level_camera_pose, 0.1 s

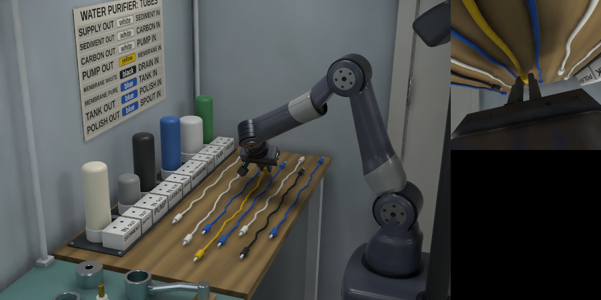R 125 695 1772, 25 71 66, -93 0 36, 13. Base. Camera 1526, 0 34 94, 100 0 0
R531674693525571566407500536013 B500500500

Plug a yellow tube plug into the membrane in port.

R527666691523575562409494541000
